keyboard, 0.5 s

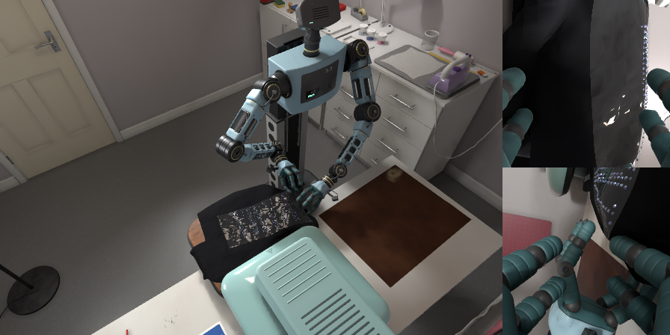R 108 1131 884, 34 16 -93, -29 95 5, 34, tips 19 -25 131, 19 25 131, -19 25 131, -19 -25 131. L 146 1189 821, -73 31 -61, -24 -95 -20, 90, tips 19 53 131, 19 -53 131, -19 -53 131, -19 53 131. Camera 1991, -6 74 67, 100 7 0

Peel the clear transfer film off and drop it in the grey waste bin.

R> a2 f6 w1 x20 thumb 0 8 0 index 0 -7 0 middle 0 -9 0 ring 0 7 0 L> z22 index 0 -1 1
